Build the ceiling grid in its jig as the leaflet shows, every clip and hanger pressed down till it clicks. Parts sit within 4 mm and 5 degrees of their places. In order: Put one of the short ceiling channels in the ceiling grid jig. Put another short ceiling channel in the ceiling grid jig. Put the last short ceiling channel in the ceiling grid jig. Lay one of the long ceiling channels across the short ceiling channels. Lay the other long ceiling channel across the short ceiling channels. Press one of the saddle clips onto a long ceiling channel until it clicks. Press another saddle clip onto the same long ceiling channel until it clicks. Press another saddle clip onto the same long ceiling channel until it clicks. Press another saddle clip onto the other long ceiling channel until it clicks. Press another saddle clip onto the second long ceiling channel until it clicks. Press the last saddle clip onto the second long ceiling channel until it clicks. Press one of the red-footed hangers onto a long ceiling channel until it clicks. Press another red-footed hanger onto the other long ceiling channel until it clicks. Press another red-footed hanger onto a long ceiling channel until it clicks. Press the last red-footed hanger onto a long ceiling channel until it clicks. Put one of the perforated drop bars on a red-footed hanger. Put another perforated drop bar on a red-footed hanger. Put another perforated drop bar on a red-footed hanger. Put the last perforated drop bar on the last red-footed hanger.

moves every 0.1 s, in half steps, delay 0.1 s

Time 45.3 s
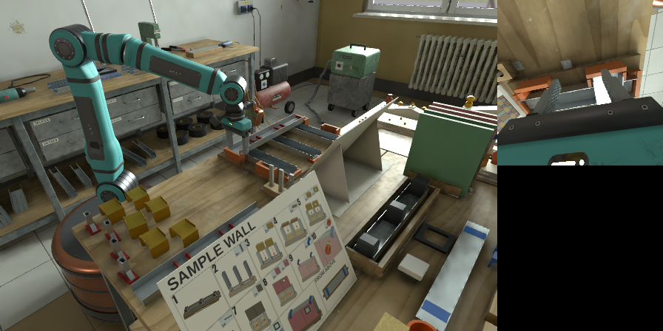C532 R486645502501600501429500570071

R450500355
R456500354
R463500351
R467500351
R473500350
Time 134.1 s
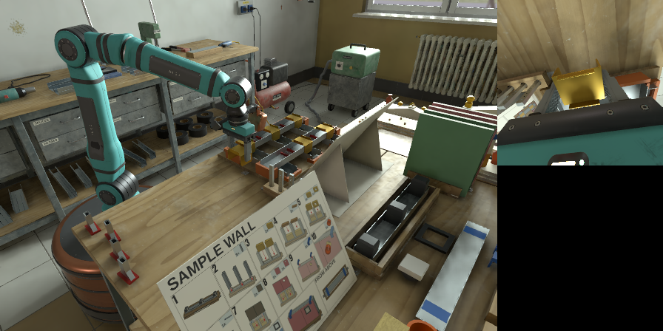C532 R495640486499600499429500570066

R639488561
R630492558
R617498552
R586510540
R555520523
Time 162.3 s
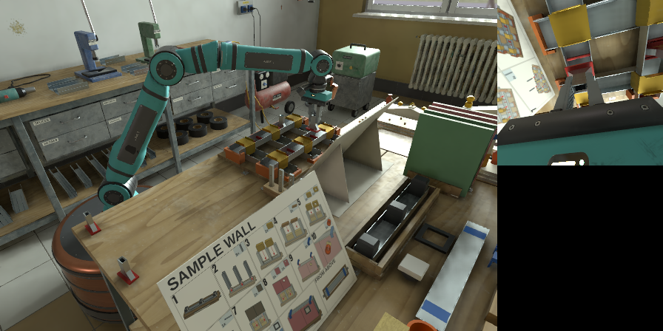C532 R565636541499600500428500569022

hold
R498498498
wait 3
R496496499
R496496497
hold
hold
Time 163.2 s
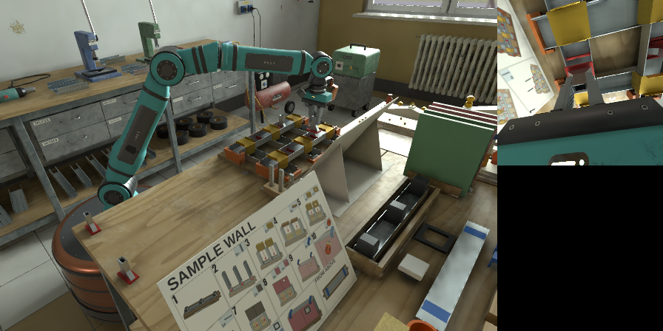C532 R565637541499600500428500569022

hold
hold
R498510498502502498500
R498522500
R498534500
R498536500
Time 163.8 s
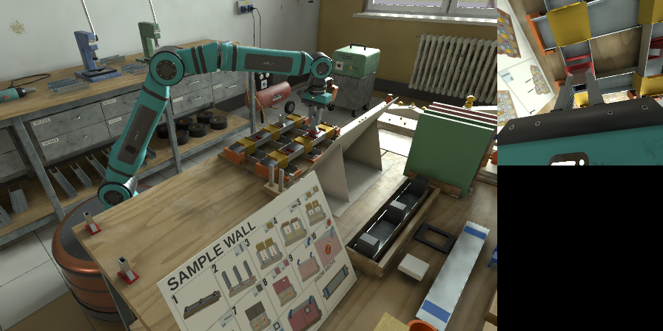C532 R565639541500600500429500570022

R498536500
R498534498
R498532498
R498532498
R498530498
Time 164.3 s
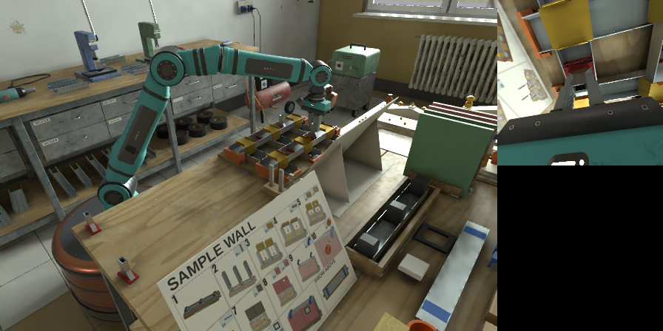C532 R565646541500600501429500570022

R498526498
hold
hold
R498526498
hold
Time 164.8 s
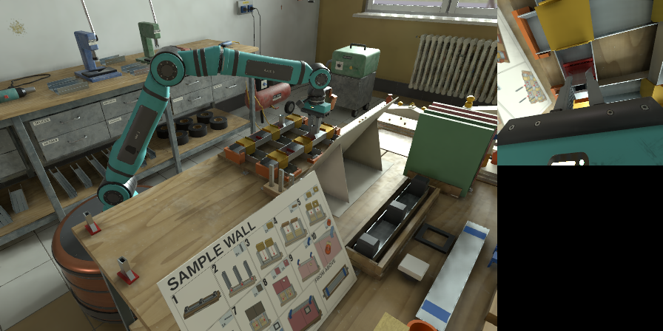C532 R565647541501600501429500570022

hold
R496514499
R496504499
R496496499
R496492499
hold
hold
hold
hold
R498496498500500500511
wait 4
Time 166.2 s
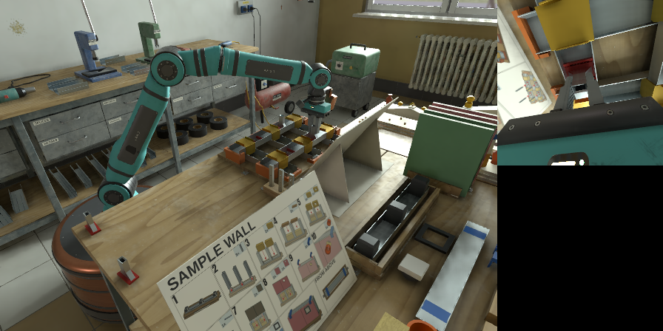C532 R565647541500600501429500570033

R498496498
R498494498
R496480499
R496462499
R494440497
R485428492500500500503
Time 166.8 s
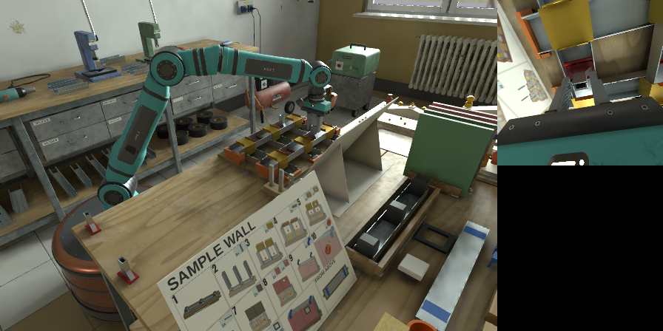C532 R565643541501600501429500570033

R461436477
R432452458
R402472440
R382486428
R372496423
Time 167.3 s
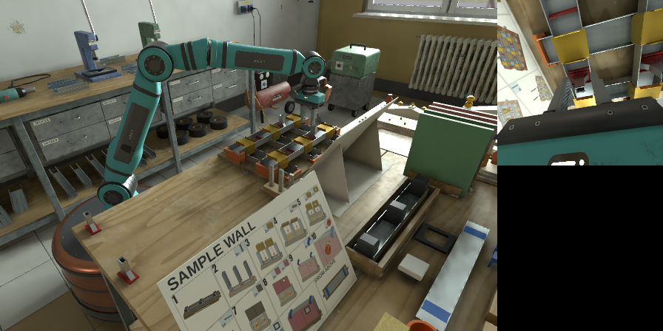C532 R552635533500600501429500570036

R369502419
R367504420
R367504420
R365502420
R367502418
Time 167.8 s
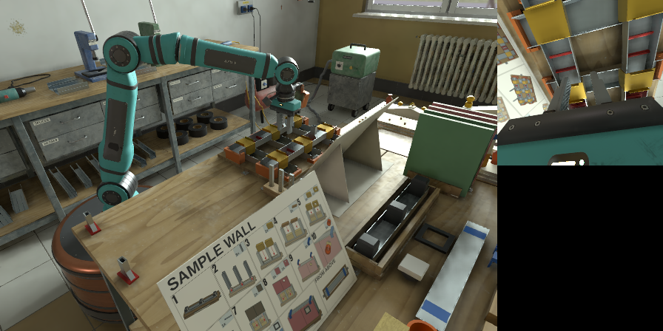C532 R530636520501600501429500570036

R367502418
R367502418
R367504420
R367504420498500502500
R367504420
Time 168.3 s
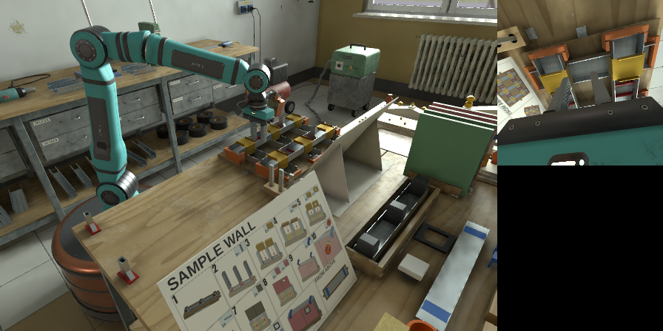C532 R502637503501600501428500570036

R367502420
R367502420
R367502420
R367504420
R367504420
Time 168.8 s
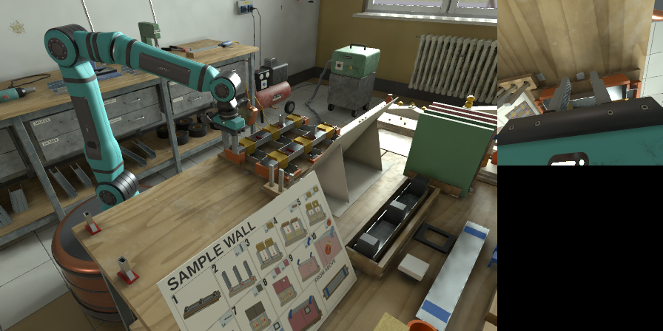C532 R479638489500600501428500570036

R367504420
R369502419
R369502419498502500500
R369502419
R367504420
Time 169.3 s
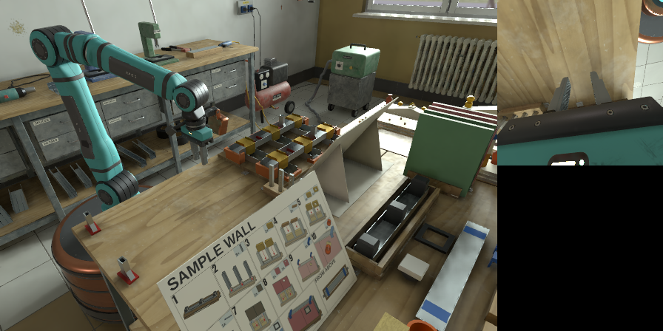C532 R451639472500600501429500570036

R367502420
R367504420
R369504419
R369502419
R367502420
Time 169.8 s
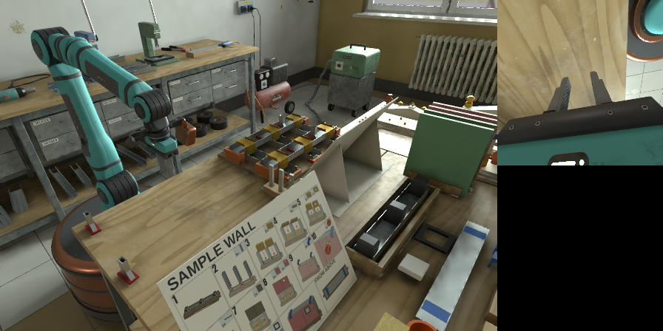C532 R426640456501600501429500570036

R367502420
R367502418
R367504418
R367504418498502502500
R367504418
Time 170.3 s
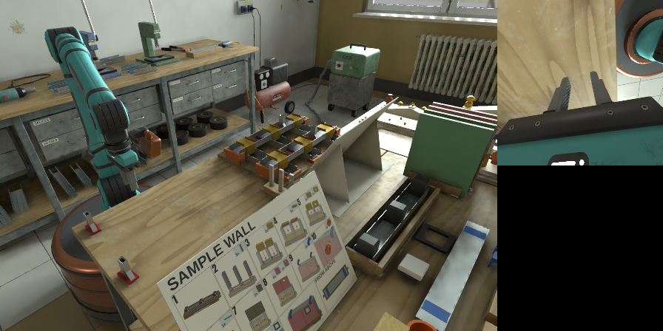C532 R403641443501600501429500570036

R367504420
R376510425
R389516433
R419526450
R448534468
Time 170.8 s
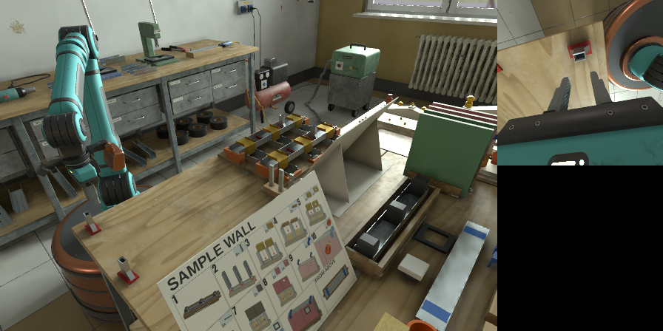C532 R378644428501600500430500571036

R474528485
R489516493
hold
hold
hold
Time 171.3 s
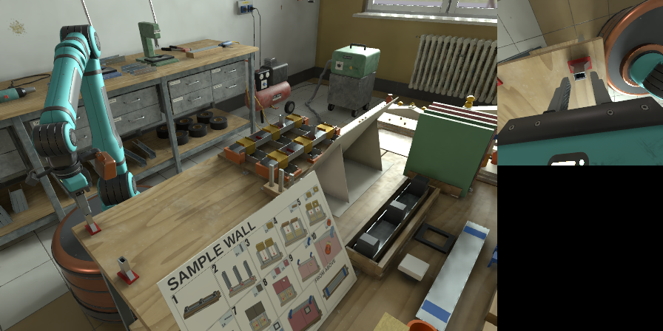C532 R375648425500600500430500571036

hold
hold
R500498502
R500500504
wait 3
R498508502
R498520502
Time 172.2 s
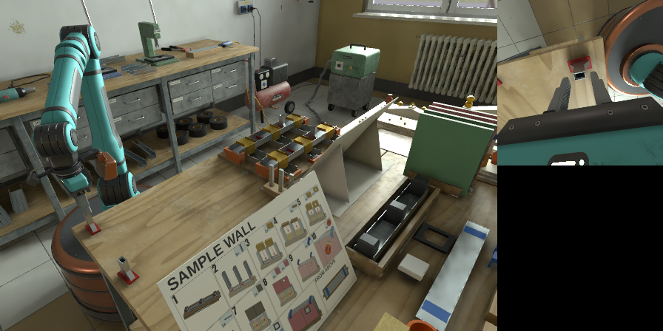C532 R375648426500600500430500571036

R500536500
R500548500
R500548500
R498542502
R498526502
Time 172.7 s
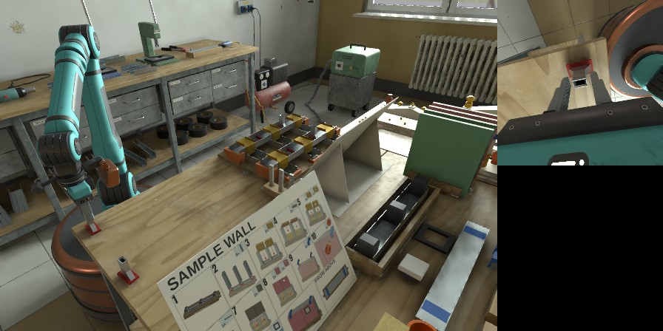C532 R375656426500600500430500571036

hold
hold
R498500500500500500464
hold
hold
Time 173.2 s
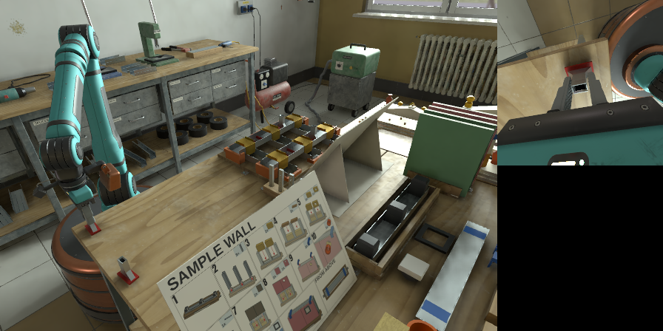C532 R375658426500600500430500571021

hold
R500496502
R500482502
R500462502
R505430507
R516404516
R537392536
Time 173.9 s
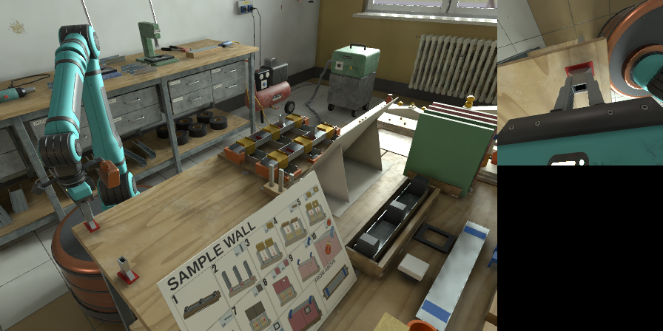C532 R375652426500600500430500571022

R559392555
R580410575
R596432589
R605456598
R611474601
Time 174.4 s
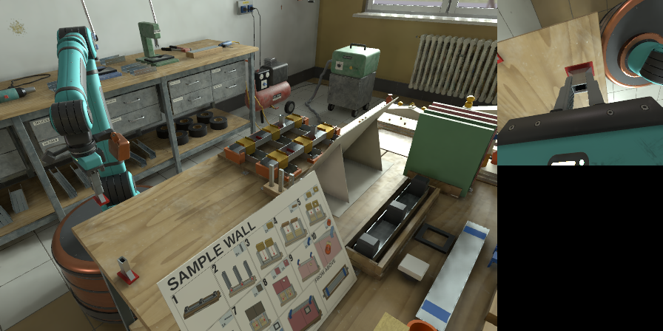C532 R388634438499600499430500571022

R612486605
R614494605502498498500
R614498605
R614498605
R614498605
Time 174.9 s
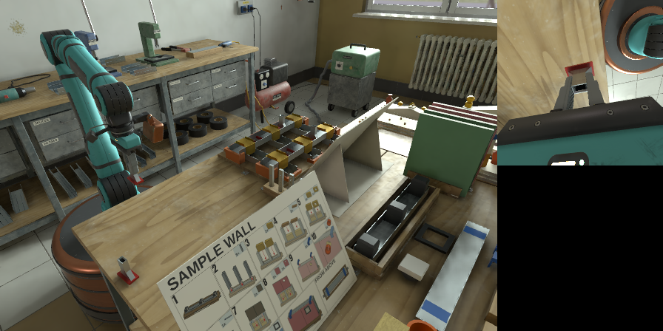C532 R410632457499600499429500571022

R614498605
R614498605
R614500607
R614500607
R614498607
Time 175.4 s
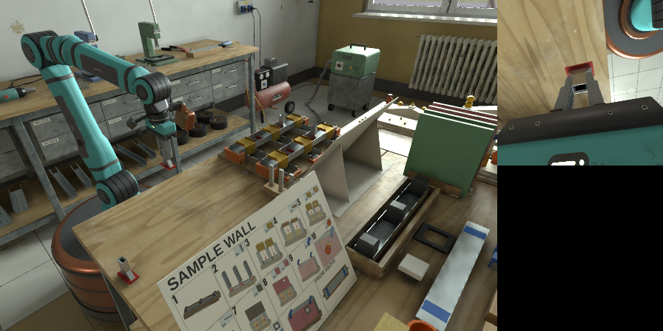C532 R433632477499600499429500571022

R614498605
R616498605
R616498605
R616500607
R614500607
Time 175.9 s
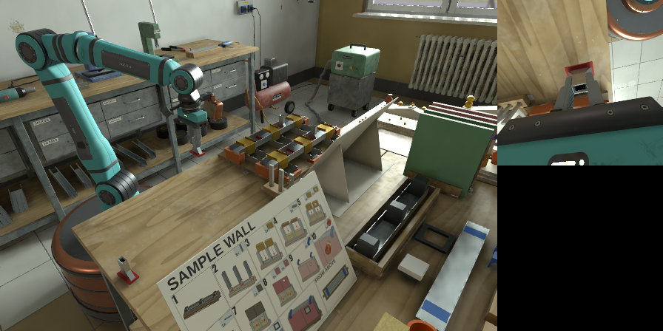C532 R455631496499600499429500571022

R614500607
R614498605
R616498605502498498500
R616500605
R616500605
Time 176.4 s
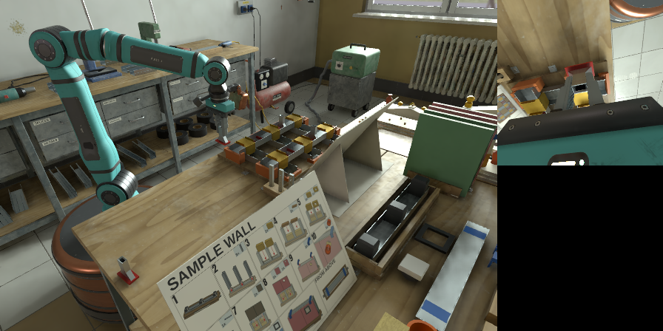C532 R477631516499600500429500570022

R614502605
R613504603
R607510598
R595516587
R570524564
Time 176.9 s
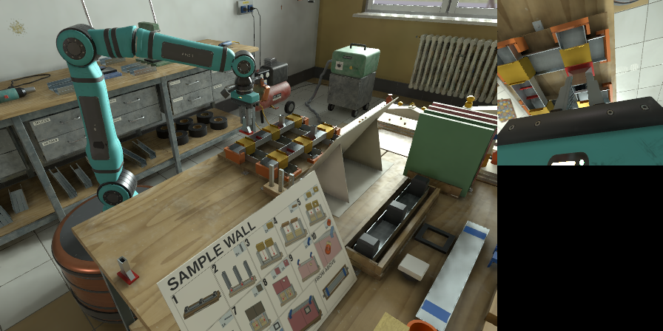C532 R497631534500600500429500570022

R543530541
R521524520
hold
R500504502500500500500
hold
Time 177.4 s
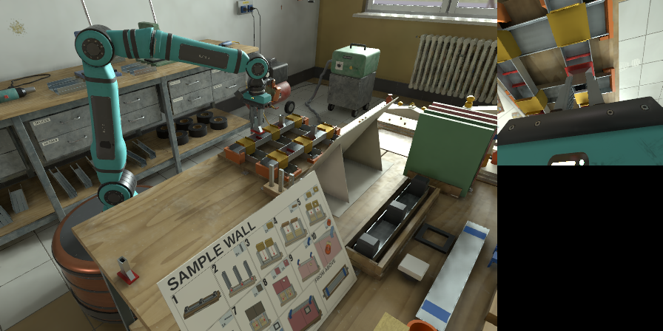C532 R507636542500600500429500570022

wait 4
R498496498
hold
hold
R498510498
R498522498
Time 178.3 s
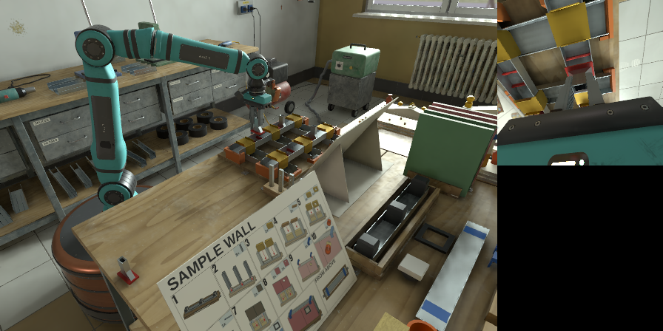C532 R507637542500600500429500570022

R498534498
R498536498
R498536498
R498534500
R498534500
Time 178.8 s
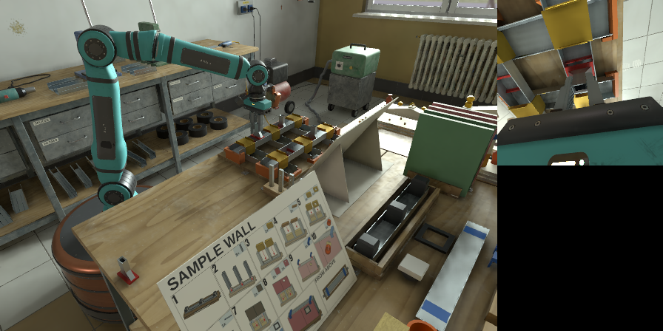C532 R507644542500600500429500570022

R498532500
R498530498
R498526498
R498528498
hold
